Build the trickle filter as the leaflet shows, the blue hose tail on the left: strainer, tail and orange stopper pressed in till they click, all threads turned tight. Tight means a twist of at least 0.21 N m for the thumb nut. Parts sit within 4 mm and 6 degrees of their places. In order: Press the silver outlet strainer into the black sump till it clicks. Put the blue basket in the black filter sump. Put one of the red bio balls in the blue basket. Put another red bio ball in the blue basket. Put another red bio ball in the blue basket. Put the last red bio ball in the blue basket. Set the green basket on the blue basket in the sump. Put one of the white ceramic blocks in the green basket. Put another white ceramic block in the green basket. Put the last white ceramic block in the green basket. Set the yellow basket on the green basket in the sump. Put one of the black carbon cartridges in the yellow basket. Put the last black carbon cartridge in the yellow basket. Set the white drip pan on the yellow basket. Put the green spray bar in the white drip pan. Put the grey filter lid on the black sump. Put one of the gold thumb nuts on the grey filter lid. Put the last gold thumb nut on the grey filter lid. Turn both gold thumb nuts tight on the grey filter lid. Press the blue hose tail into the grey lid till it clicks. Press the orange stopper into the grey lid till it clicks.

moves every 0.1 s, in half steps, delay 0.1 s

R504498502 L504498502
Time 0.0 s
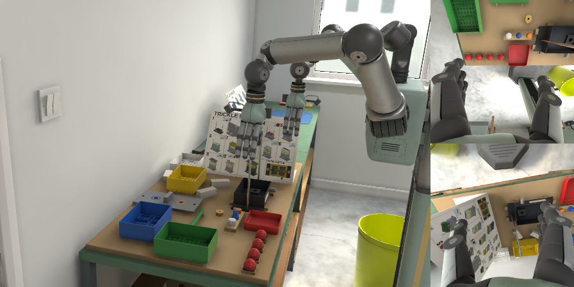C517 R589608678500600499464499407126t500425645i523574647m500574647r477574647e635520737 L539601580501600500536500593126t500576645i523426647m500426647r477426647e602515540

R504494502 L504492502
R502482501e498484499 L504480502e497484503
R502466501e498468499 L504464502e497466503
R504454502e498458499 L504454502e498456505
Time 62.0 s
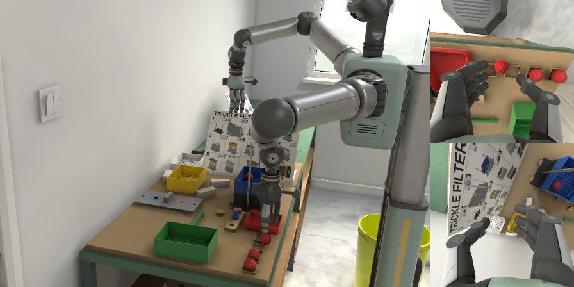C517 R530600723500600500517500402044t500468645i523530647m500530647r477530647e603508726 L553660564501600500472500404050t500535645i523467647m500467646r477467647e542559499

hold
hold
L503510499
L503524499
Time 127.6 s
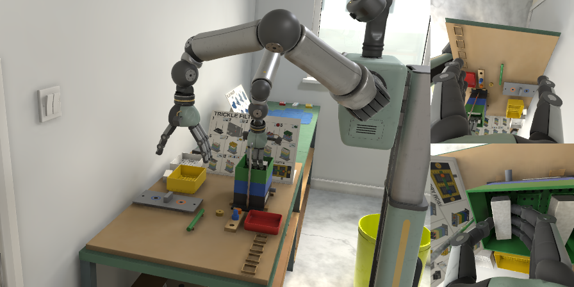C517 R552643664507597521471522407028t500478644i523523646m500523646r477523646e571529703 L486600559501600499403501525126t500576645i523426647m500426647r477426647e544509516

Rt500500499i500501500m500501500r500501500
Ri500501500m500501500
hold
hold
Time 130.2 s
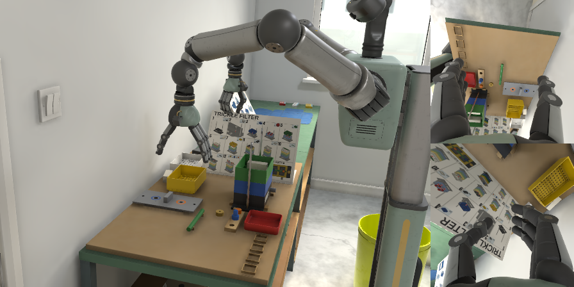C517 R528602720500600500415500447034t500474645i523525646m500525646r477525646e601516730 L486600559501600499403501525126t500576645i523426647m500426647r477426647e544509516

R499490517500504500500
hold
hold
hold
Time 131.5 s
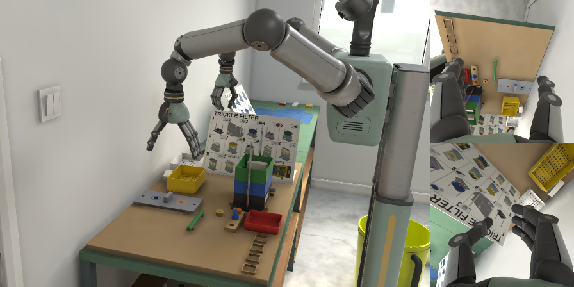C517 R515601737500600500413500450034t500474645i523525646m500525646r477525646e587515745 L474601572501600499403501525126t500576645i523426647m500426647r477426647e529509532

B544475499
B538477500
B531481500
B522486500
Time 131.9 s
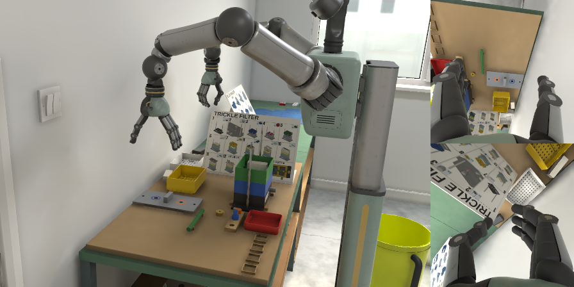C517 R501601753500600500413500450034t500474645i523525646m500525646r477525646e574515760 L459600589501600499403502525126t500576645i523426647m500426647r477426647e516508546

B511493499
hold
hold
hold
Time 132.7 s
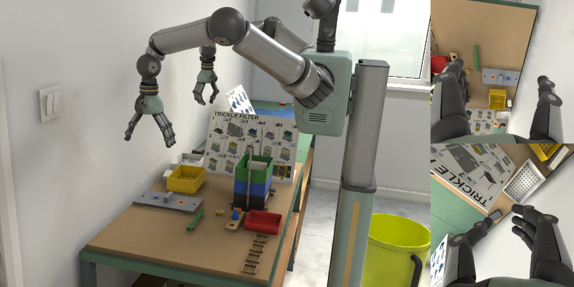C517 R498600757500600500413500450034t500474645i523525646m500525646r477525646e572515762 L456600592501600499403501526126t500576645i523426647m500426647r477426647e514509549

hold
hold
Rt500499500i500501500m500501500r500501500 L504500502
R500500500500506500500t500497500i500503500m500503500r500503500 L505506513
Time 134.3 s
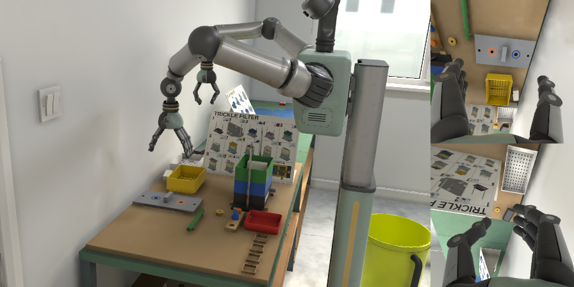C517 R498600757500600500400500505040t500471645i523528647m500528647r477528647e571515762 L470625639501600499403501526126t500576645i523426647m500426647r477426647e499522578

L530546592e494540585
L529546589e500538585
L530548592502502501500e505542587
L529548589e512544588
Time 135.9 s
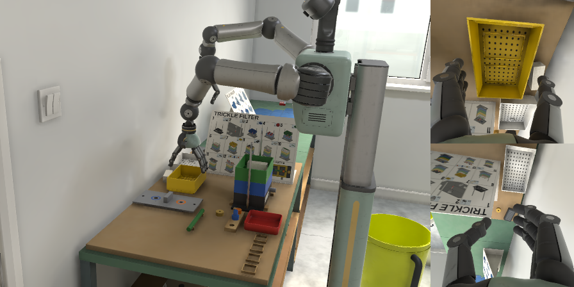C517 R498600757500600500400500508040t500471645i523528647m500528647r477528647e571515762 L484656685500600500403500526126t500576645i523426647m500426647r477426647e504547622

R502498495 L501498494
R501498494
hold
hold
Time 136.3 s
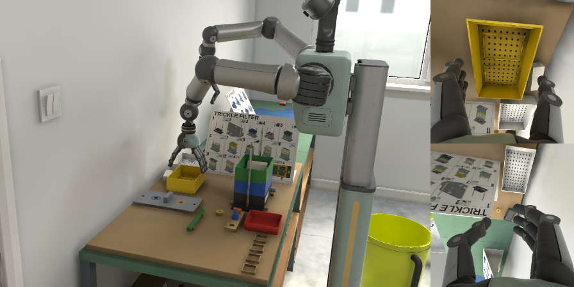C517 R498600756500600500400500508040t500471645i523528647m500528647r477528647e571515762 L484656684500600500403500526126t500576645i523426647m500426647r477426647e504547622

hold
L500508496
L498520495501498498500
L500532496
L500534496
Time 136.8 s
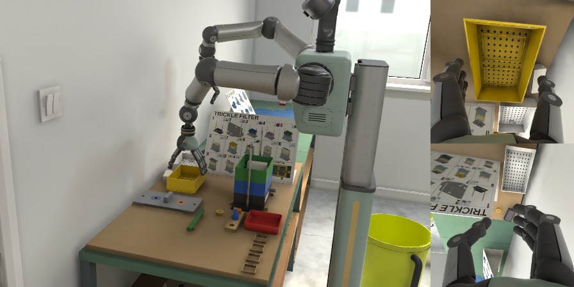C517 R498600756500600500400500508040t500471645i523528647m500528647r477528647e571515762 L483660684501600500403501525126t500576645i523426647m500426647r477426647e504550622

L502532496
L501522498
L503510499
hold
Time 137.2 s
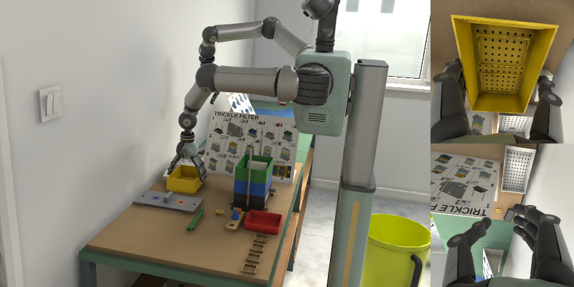C517 R498600756500600500400500508040t500471645i523528647m500528647r477528647e571515762 L483666684501600500403501525126t500576645i523426647m500426647r477426647e504554623

L502498496
hold
Lt500498500i500502500m500502500r500502500
Lt500494500i500506500m500505500r500505500
Lt500491500i500509500m500509500r500508500
Lt500490500i500510500m500510500r500510500
Lt500492503i500502501m500502501r500503501
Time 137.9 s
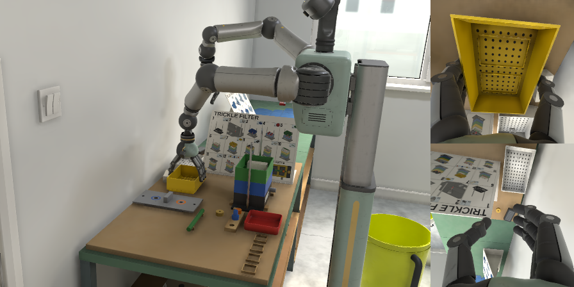C517 R498600756500600500400500508040t500471645i523528647m500528647r477528647e571515762 L483666684501600500403501525122t500571645i523431647m500431647r477431647e504554623

Lt500477506i500508504m500508504r500509504
Lt500459505i500517505m500517505r500517505
Lt500455503i500522505m500522505r500522505
R502498496 L503498497t500455499i500525503m500525503r500525503
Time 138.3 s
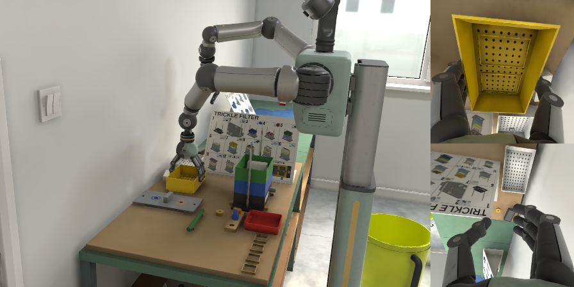C517 R498600756500600500400500508040t500471645i523528647m500528647r477528647e571515762 L483665684501600500403501525115t500566647i523433648m500433648r477433648e504554623

R497508488 L504488495r500526503
R491520476 L501472487
R478538460e467516486 L493450466t500456500r500525503
R469552445e453522477 L487440440
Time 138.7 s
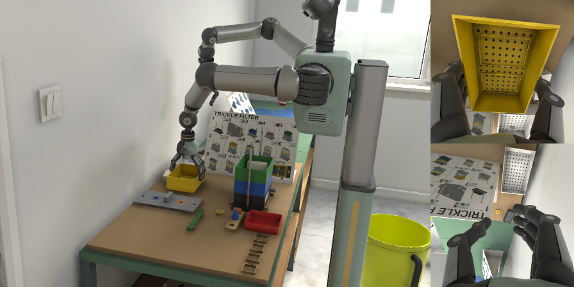C517 R497602754500600500400500508040t500471645i523528647m500528647r477528647e570516761 L483663683501600500403501525114t500565646i523434648m500434648r477434648e503552622

R463562436e445530472 L481446418
R462564433501500503500e444534469 L479462408
R462566433 L478476401
R463566436 L478488401498500499500e487478425
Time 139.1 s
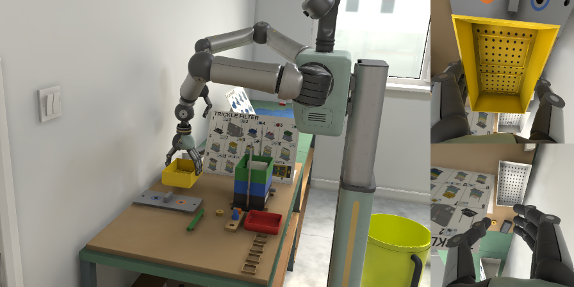C517 R487618740500600500400500508040t500471645i523528647m500528647r477528647e556523754 L478652665501600501403500525114t500565646i523434648m500434648r477434647e497541600

R463566436 L479494399e491484426
R463566436 L479496399
R463564436 L479500399e495508417
R463566436 L479500399e498516419
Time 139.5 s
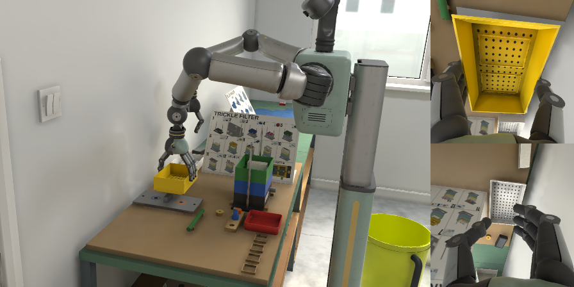C517 R480631728500600500400500508040t500471645i523528647m500528647r477528647e547530747 L474651646501600500403501525114t500565646i523434648m500434648r477434647e495538587

R462566438 L479500399e504506421
R462566438 L479500399e508510421
R463568436 L479498399e511518424
R462566438 L480500402e514512432
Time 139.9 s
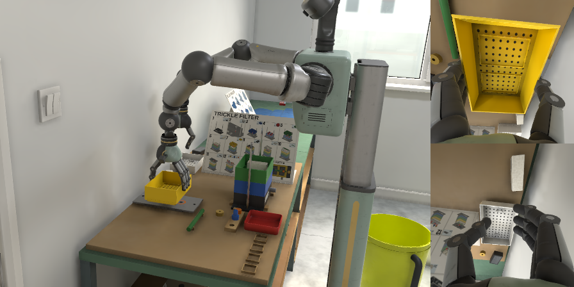C517 R470648712500600500400500508040t500471645i523528647m500528647r477528647e535545730 L468652622501600500403501525114t500565646i523434648m500434648r477434647e497541563

R463564440 L479498403498500499500e516512437
R467558446e475576408 L481498413e520518439
R477544457 L488498433e513514460
R488526473 L494498458e508506477
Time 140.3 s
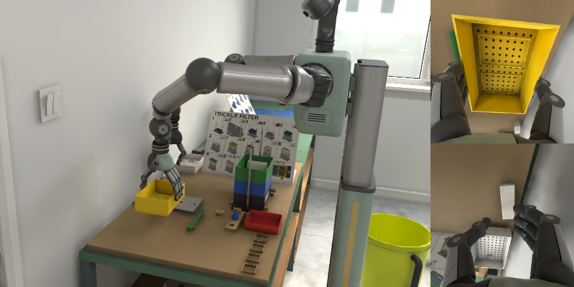C517 R462661699500600500400500508040t500471645i523528647m500528647r477528647e529558712 L463652602501600500403501526114t500565646i523434648m500434648r477434647e501543549

R495510491 L498496484e502502496
Le498500504
hold
hold
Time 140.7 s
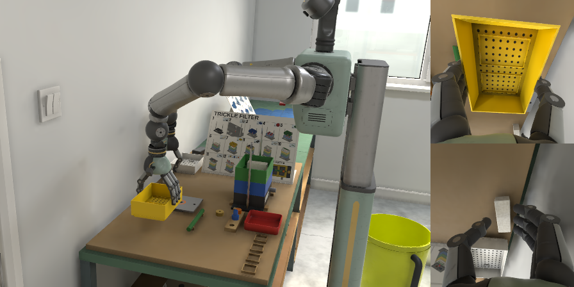C517 R460664697500600500400500508040t500471645i523528647m500528647r477528647e529561709 L462652598501600500403501526114t500565646i523434648m500434648r477434647e502543548

hold
hold
R507498503 L504498502
R508498506 L505496504
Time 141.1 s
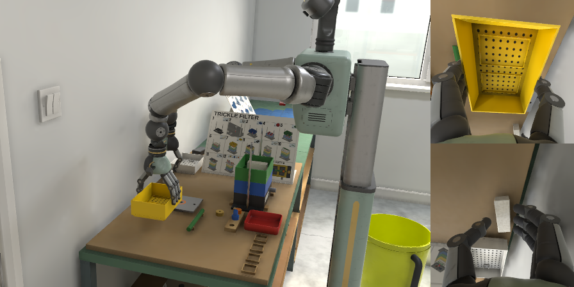C517 R460664697500600500400500508040t500471645i523528647m500528647r477528647e529560709 L462652598501600500403501526114t500565646i523434648m500434648r477434647e502543548

hold
L503496503
hold
hold
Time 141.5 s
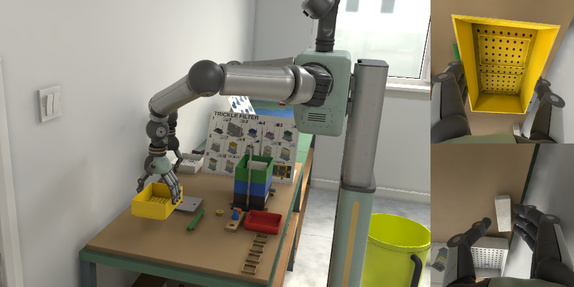C517 R460664697500600500400500508040t500471645i523528647m500528647r477528647e529560710 L463652599501600500403501526114t500565646i523434648m500434648r477434647e502543548

R509512500t500498500i500502500m500502500r500502500
R512524497497500501500
R507530499
R498528504
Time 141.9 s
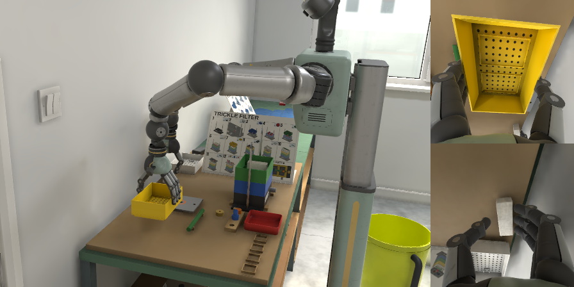C517 R461667697499600499400500508042t500469645i523529647m500529647r477529647e529562710 L463652598501600500403501526114t500565646i523434648m500434648r477434647e502543548

R499516502
hold
R504498502
hold
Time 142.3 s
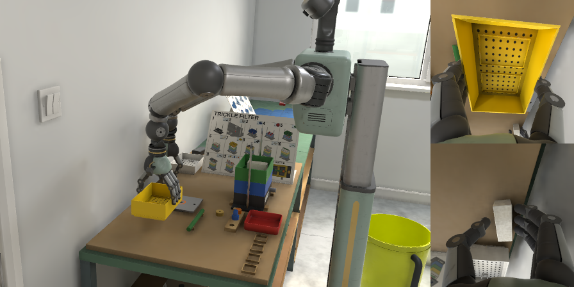C517 R460671697500600499400500508043t500469645i523530647m500530647r477530647e530566707 L462652598501600500403501526114t500565646i523434648m500434648r477434647e502543548

hold
Rt500501500i500498500m500498500r500498500
Rt500505500i500495500m500495500r500495500
Rt500508500i500491500m500491500r500491500
Rt500507500i500495500m500495500r500495500
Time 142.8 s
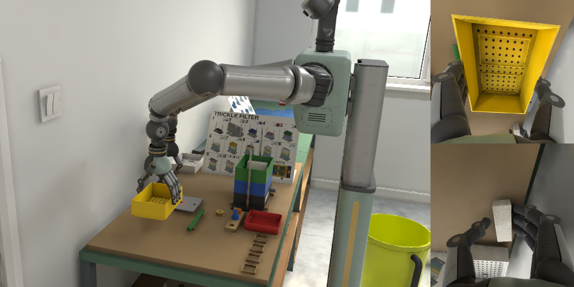C517 R460671697499600499400500508036t500472645i523526647m500526647r477526647e530566707 L462652599501600500403501526114t500565646i523434648m500434648r477434647e502543548

Ri500495500m500495500r500495500
Rt500505500i500496500m500496500r500496500
Rt500508498i500495499m500495499r500495499
Rt500522491i500488496m500488496r500488496
R506496501t500534482i500482493m500482493r500482493
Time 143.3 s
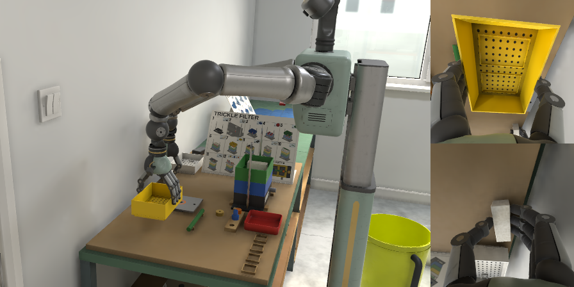C517 R460671697499600499400500508026t500478645i523521646m500521646r477521647e530566707 L462652599501600500403501526114t500565646i523434648m500434648r477434647e502543548

R506486501t500530485i500484494m500483494r500483494
R509472500500498500500i500483494
R521454492500490500500t500527487
R536440478500480500500t500526488i500484495
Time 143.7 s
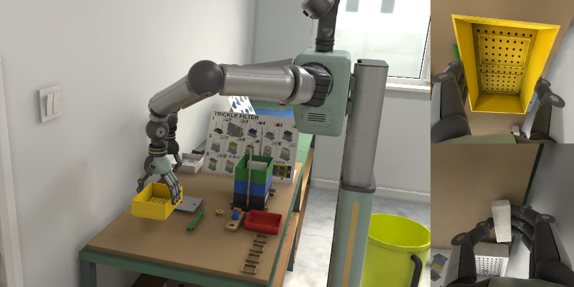C517 R462666696500600499400500504024t500479644i523521646m500521646r477521646e530561711 L462652599501600500403501526114t500565646i523434648m500434648r477434647e502543548

R546432470499474502500m500484495r500484495
R553432464499472502500
R553436464498472499500e510440528
R547442466498474499500t500525489e508448517 Lt500457500m500525503r500526503
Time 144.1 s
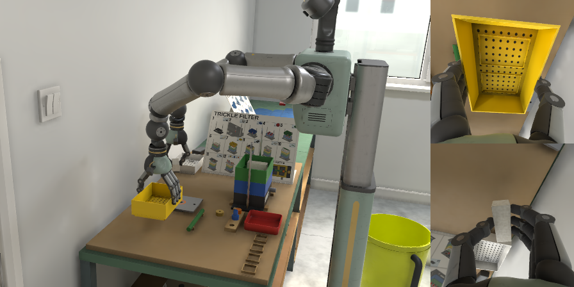C517 R472652688498600498401498484024t500479644i523521646m500521646r477521646e532546723 L463652599501600500403501526114t500565646i523434648m500434648r477434647e502543548

R533458475500482500500i500485495m500485495r500485495
R522474485500488500500t500524489
R513488495499494497500
hold
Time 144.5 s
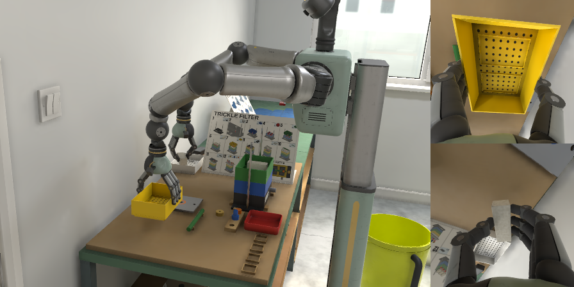C517 R476645684499600498403498474024t500479644i523521646m500521646r477521646e533541725 L463652598501600500403501525114t500566646i523434648m500434648r477434647e502543548

hold
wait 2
R502498501
Rt500523490i500486495
hold
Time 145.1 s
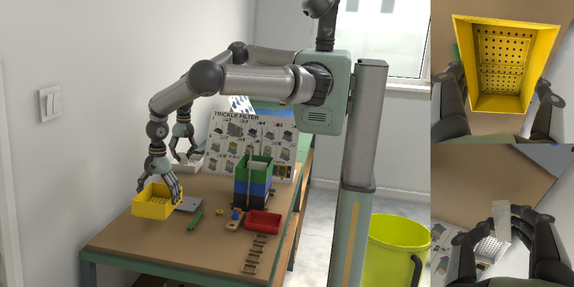C517 R476645684499600498403499474024t500479644i523521646m500521646r477521646e533541725 L463652599501600500403501526114t500566646i523434648m500434648r477434647e502543548

hold
B497498500
B486492500
B472484500
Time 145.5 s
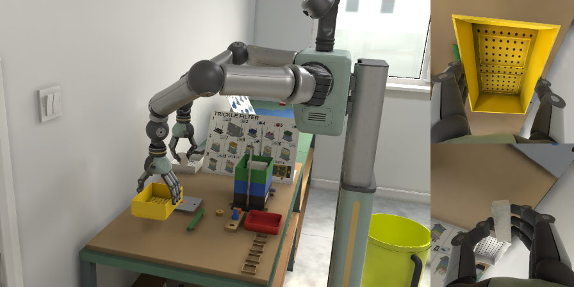C517 R478646685500600498403499474024t500479644i523521646m500521646r477521646e536541725 L464653599502600500403502526114t500566646i523434648m500434648r477434647e504543549

B461477499
B457475499
B457475499
B465480500
